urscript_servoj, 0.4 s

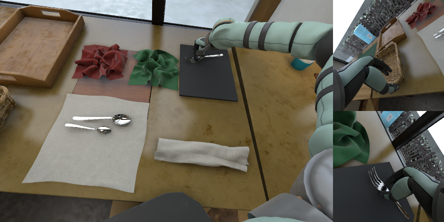R joints 84 76 -91 80 77 -41 54, 647 -417 23, 0 -11 -99, 100 -4 0, 15, tips 13 26 104, 18 55 105, 3 51 105. L joints 25 129 -27 140 70 -36 84, 419 348 143, 0 0 -100, -100 -1 0, 34, tips 13 -16 104, 18 -63 105, 3 -62 105. Torso joints 153. Base. Head -23 46. Camera 192 -31 498, 44 -27 -85, -38 -92 10
servoj([1.4629, 1.3185, -1.5898, 1.3934, 1.3392, -0.7075, 0.9377]) # right
rq_move(208) # right
set_thumb([0.013, 0.026, 0.104]) # right
set_index([0.018, 0.055, 0.105]) # right
set_middle([0.003, 0.051, 0.105]) # right
servoj([0.4355, 2.2501, -0.4782, 2.4352, 1.2267, -0.6305, 1.4643]) # left
rq_move(147) # left
set_thumb([0.013, -0.016, 0.104]) # left
set_index([0.018, -0.063, 0.105]) # left
set_middle([0.003, -0.062, 0.105]) # left
set_torso([0.153])
set_base([0.000, 0.000, 0.0000])
set_head([-0.3987, 0.7995])

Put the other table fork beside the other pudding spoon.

servoj([1.4820, 1.3374, -1.5830, 1.4104, 1.3683, -0.7335, 0.9246]) # right
rq_move(240) # right
set_thumb([0.013, 0.033, 0.103]) # right
set_index([0.018, 0.050, 0.103]) # right
set_middle([0.004, 0.050, 0.105]) # right
rq_move(148) # left
set_thumb([0.013, -0.017, 0.104]) # left
set_index([0.018, -0.062, 0.105]) # left
set_base([0.000, 0.000, 0.0005])
set_head([-0.3973, 0.7999])
